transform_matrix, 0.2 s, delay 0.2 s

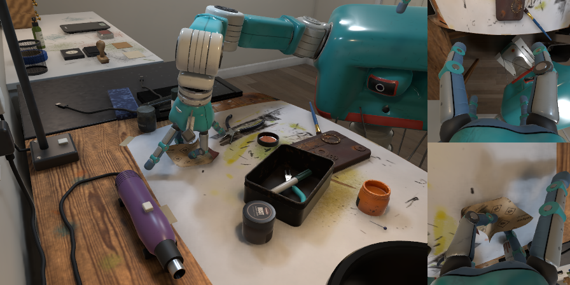R 597 -470 11, -10 -16 -98, -51 -84 19, 15, tips 0 -12 120, 94 0 110, 0 17 123, -94 0 110. L 417 -38 277, 0 0 -100, 0 -100 0, 126, tips 0 73 123, 73 0 123, 0 -73 123, -73 0 123. Camera 1125 -276 369, -83 -22 -52, -26 96 1
right matrix: 0.853 -0.513 -0.098 0.597 -0.522 -0.838 -0.158 -0.470 0.000 0.186 -0.983 0.011; gripper: 0.015; thumb: 0.000 -0.012 0.120; index: 0.094 0.000 0.110; middle: 0.000 0.017 0.123; ring: -0.094 0.000 0.110
left matrix: 1.000 0.000 -0.001 0.417 0.000 -1.000 -0.001 -0.038 -0.001 0.001 -1.000 0.277; gripper: 0.126; thumb: 0.000 0.073 0.123; index: 0.073 0.000 0.123; middle: 0.000 -0.073 0.123; ring: -0.073 0.000 0.123

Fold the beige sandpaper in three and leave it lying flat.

right matrix: 0.854 -0.519 -0.028 0.595 -0.520 -0.853 -0.041 -0.474 -0.002 0.049 -0.999 0.014; gripper: 0.042; thumb: 0.000 -0.034 0.125; index: 0.097 0.000 0.108; middle: 0.000 0.022 0.123; ring: -0.096 0.000 0.108
left matrix: 1.000 0.001 -0.002 0.417 0.001 -1.000 0.000 -0.039 -0.002 0.000 -1.000 0.277
